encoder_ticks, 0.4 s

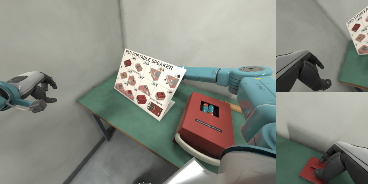R joints 90 68 -100 75 49 -26 104, 659 -512 30, 47 35 -81, 60 -80 0, 12, tips 15 27 124, 15 66 126, 6 43 75. L joints 85 41 -58 129 35 -87 61, 559 117 241, 41 -9 -91, -89 19 -42, 23, tips 15 -20 124, 15 -73 125, 6 -43 74. Torso joints 204. Base. Head -29 43. Camera 186 -40 482, 64 -35 -68, -48 -88 0
3073,2818,908,2898,2609,1753,3232,12,15,27,124,15,66,126,6,43,75,3015,2514,1387,3512,2441,1064,2740,23,15,-20,124,15,-73,125,6,-43,74,204,0,0,2048,1723,2538

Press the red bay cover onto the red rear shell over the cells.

3053,2789,912,2867,2597,1765,3246,13,15,27,125,15,67,126,6,43,75,3015,2513,1386,3510,2441,1065,2739,23,15,-20,124,14,-73,125,6,-43,74,204,0,0,2048,1723,2538
